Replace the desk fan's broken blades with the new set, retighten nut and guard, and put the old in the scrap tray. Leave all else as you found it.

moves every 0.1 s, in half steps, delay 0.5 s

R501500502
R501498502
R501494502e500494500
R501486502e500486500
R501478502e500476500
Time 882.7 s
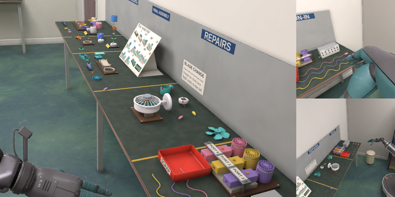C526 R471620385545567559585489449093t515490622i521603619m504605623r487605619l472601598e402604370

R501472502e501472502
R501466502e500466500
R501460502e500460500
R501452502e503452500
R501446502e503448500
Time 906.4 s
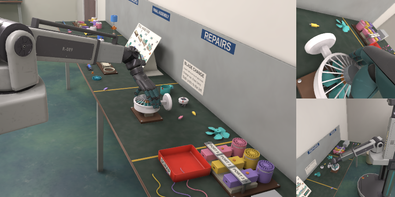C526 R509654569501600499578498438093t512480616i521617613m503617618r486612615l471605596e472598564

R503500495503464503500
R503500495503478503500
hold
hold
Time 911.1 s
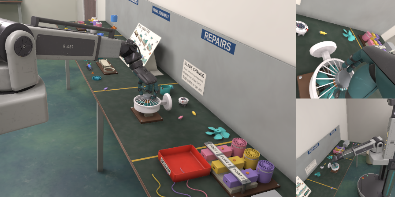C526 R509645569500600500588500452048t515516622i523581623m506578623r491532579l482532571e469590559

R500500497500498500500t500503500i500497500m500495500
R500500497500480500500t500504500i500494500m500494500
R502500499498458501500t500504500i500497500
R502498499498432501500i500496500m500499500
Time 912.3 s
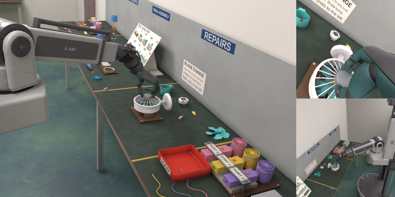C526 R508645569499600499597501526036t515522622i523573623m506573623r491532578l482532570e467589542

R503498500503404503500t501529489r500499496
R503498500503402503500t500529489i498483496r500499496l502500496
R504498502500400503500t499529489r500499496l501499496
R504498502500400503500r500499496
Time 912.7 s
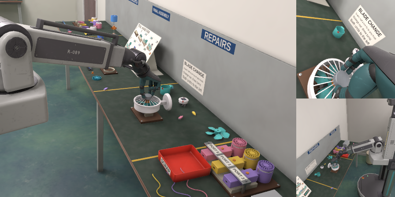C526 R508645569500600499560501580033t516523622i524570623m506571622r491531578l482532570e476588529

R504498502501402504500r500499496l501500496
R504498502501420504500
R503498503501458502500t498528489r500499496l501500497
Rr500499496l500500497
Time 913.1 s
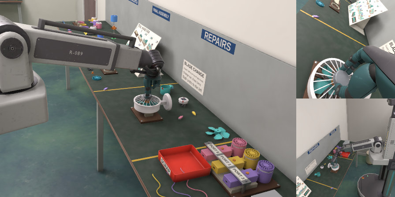C526 R508644569501600500493501600030t518525622i524570623m506570622r491530573l483531565e492589527

hold
Rr500500496
R504494502
R504484502
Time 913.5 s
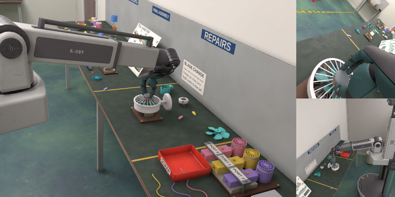C526 R508644569500600500436500577030t518524622i524570623m506570622r492529570l483530560e509589535

R501468504r500500497l501501500
R495456510t502519493i499490498m499491498
R482454526498502501500t502506499i500495499m500495499r500501498
R464468550498504501500t500483509i502511503m500509505r499502510l500501512
R468486543t499487508i501508503m501506505r499503514l499501515
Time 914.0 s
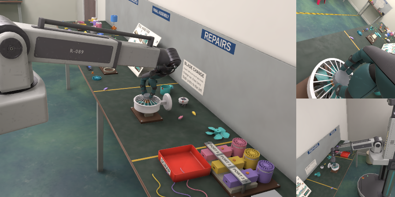C526 R508644569501600500434500575030t518525622i524570623m506570622r492528566l483530557e510589536

Rt499492506i501504502m500503504
Rt500502502i500497500m500497501
R502500499t500505500i500495499m500494500l500501502
Rt500505500i500495499m500494500
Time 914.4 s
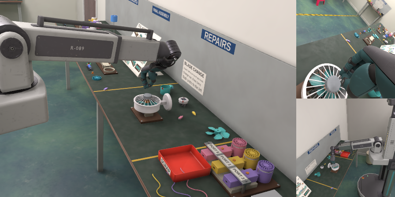C526 R507635572500600500434500576000t516548614i522556621m506557618r492529564l483531556e508582538

Rt500505500i500496499m500495500
Ri500498500m500494500
R506502495500512500500t500493500i500503501m500505500
R511506488500534500500t500488500i500508502m500510500
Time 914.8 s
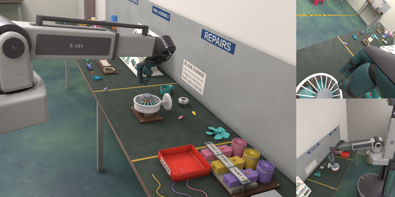C526 R502633577500600499435500576009t515537622i524562623m506561623r491532579l482532570e505580543

R514508480500556500500t500485500i500510501m500513500
R517508477502570499500t500486500i500511501m500512500
R517510477502576499500t500487500i500511500m500511500
R516512479500578500500t500488500i500511500m500511500
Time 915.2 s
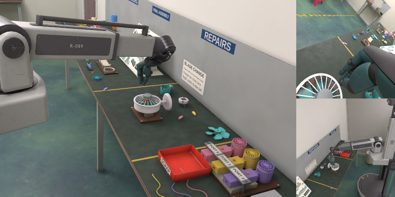C526 R502633577500600500435500576000t515543622i524557622m506555623r491532579l482532570e505580543

R513516481502578499500t500492500
R511520482500578497500
R508524488500566497500
R506528495500546497500
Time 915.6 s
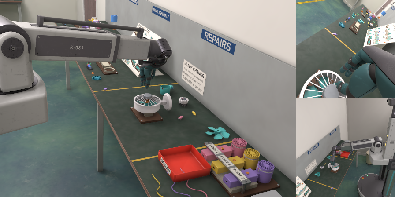C526 R505635574500600500468500595023t515529622i524567623m506567623r491532579l482532570e499581534

R503526497502528499500
R502522499500512500500
R500514500
hold
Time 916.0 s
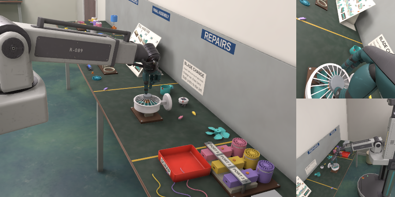C526 R508639569499600500526500597044t515518622i524577623m506577623r491532579l482532570e486584526

hold
hold
Rt500505500i500491500m500495500
Rt500507500i500490500m500494500
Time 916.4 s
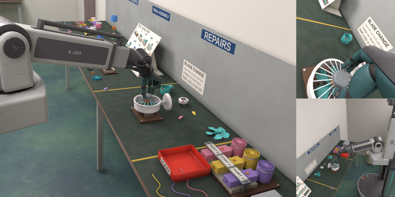C526 R508644569500600501548500588045t515517622i524577623m506578623r491532579l482532571e481588526

Ri500490500m500494500
Rt500505500m500494500
Rt500499499m500493499
Rt500506498i499490498m500496498r500499499
Rt502518494i498485497m499491496r500499496l501500497
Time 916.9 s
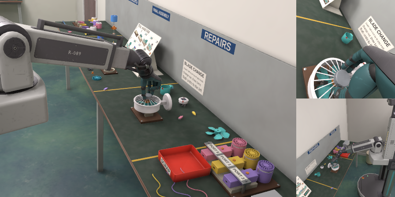C526 R508645569500600500548500588040t515519622i524573624m506575623r491532579l482532571e481589527

Rt503529490i497480496m499486495l502499496
R502500499500488500500t503531489i497479495m499485495r500499496
R502500499500468500500r500499496l502499496
R502500499500446500500r500499496l501499496
R503498497498428501500r500499496l501499496
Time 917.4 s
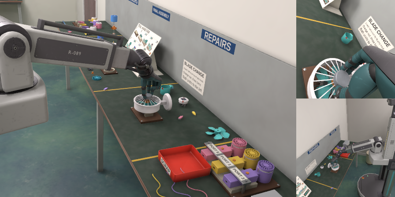C526 R508645569500600500548500588033t515522622i524569624m506571623r491531579l482532570e481589527

R503498497498418501500r500499496l501499496
R503498497500416500500r500499496l501500496
R502498499501414502500
R503498497500414503500r500499496
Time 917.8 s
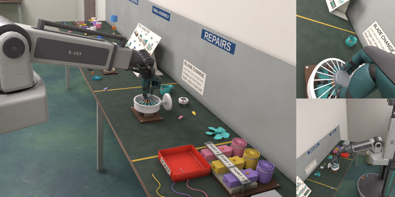C526 R508645569500600500533500594030t515523622i524568624m505569623r491530574l483531565e483589526

R503496500498414501500m500487495r500499496l500501498
R503496500498414501500
R503496500500434503500r500500496
R503498500500468503500
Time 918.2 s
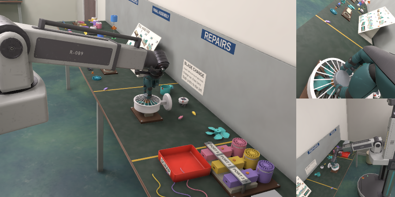C526 R508644569501600500474500597030t515523622i524569624m505569623r492529570l484530560e497589528

hold
R502500499t502522493i498484497m500491497r500500497
R502500499500500500500t502521494
Rt502522493
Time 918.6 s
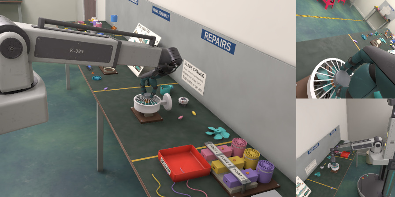C526 R508644569500600500423500563030t515523622i524568624m506569623r492528567l483531557e511589538

R502494499t503523493i497486497r500501498
R502484499
R500470503
R497456508500502500500
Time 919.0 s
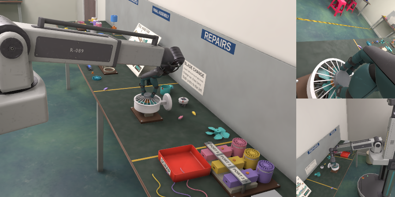C526 R508644569500600500418500557031t514523622i525568624m506569623r492528565l483531557e514589541

R481456527500506500500
R459470554500512500500t505524492m500492497
R445484574500516500500
R438494582500520500500t505525492i498486497
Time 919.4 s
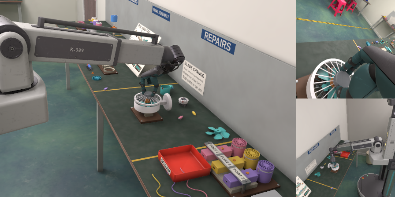C526 R508641569500600500418500557031t513522622i524567623m506569623r492529564l483531556e514588541

R438498582500522500500t505528490i498484496m500491497
R437500583501522502500t505531488i498482495m500489496
R440512581503522500500t504532488i497480495m500488496
R446534572503522500500
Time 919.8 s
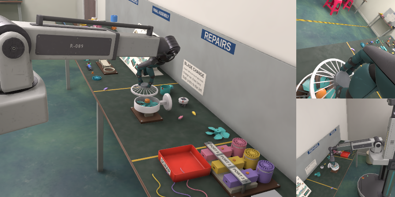C526 R502633577500600500422500562031t514522622i524567623m506569623r492529564l483531556e509581545

R462560551503522500500
R481586524502520499500
R495592507502516499500
R500582500501510502500
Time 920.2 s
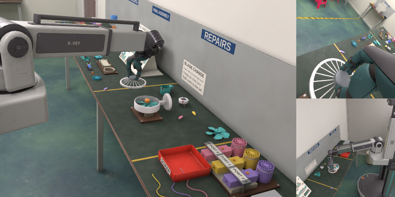C526 R488633595500600499432501574030t515523622i525568623m506569623r492529564l483531556e495580558

R502562499
R503544497502502499500
R503526497t504528490i497481495m500489496
R502510499500500500500t504522493i498484496m500492497
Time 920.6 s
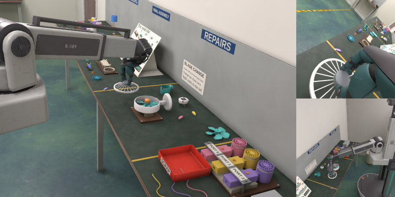C526 R481648604500600499444501583031t515523622i524568624m506569623r492529564l483531556e485590565

hold
hold
Rt503523493
hold
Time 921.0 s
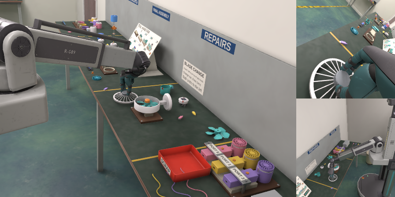C526 R481660605500600500447500585031t515523622i524568624m506569623r492529564l483531556e485603564

R502502499
R502506499
R502510499
R502510499
R502510499
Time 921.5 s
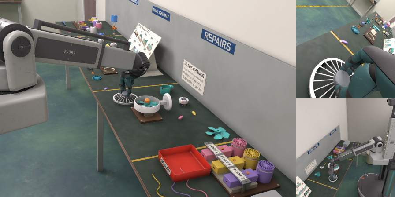C526 R481661605500600500447500585031t515522622i525568623m506569623r492529564l483531556e485604564

R502510499
R502498499t503527491i497482496m500490497
hold
hold
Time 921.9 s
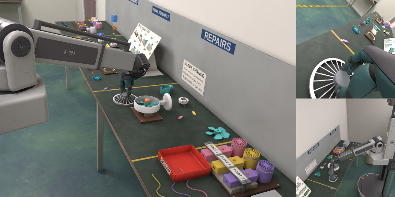C526 R481662605500600500447500585031t515522622i525568623m506569622r492529564l483531556e485605564

hold
hold
hold
Rt502515496i498490498m500495498r500500499
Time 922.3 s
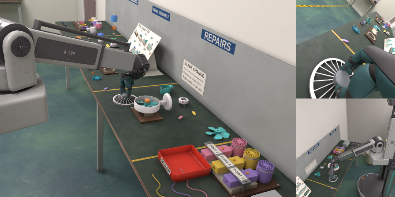C526 R481662604500600500447500585031t515523622i525568624m506569623r492529564l483531556e485605564

Rt500501500i500499500m500499500r500500499l500500501
Rt500499500i500501500m500501500r499500500l499500500
Rr499500500l501500500
Rt500500499i500501500m500501500r500500499l501500500
Rt500499500i500501500m500501500r501500500l501500500
Rt500496500i500505500m500505500
Rt500493500i499509499m500508500r500500503l500500502
Rt500495500i499509499r499501509l499500507
Rt500498500i499505499m500503500l499501511
Rt500502500r499502509
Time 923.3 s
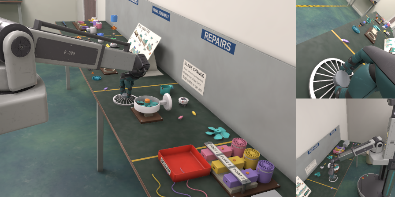C526 R481663605500600500447500585035t515520622i525570624m506571623r492529565l483531556e485605564

Rl500501507
R502494499l500500504
R502482499r500501502l500501503
R503464500500504500500
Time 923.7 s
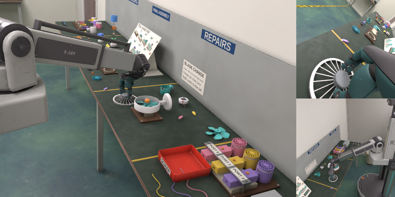C526 R481663605500600500447500585049t515514622i524578623m506578623r492529570l483531560e485605564

R503446500500514500500l500501502
R503432497500528500500
R505418496500546500500
R513420484500556500500
